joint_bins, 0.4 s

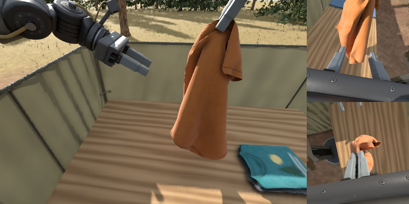R joints 154 19 -125 73 -71 73 -113, 499 -161 1331, 4 42 -91, 99 -11 0, 4. L joints 117 33 -92 96 -31 42 -85, 517 13 1226, -10 -86 -50, -99 11 0, 51. Torso joints 667. Base. Head -1 36. Camera 138 -2 1379, 81 -2 -59, -2 -100 0

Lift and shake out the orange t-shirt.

128 128 128 128 128 128 128 13 128 128 128 128 128 128 128 118 128 128 128 128 128 128
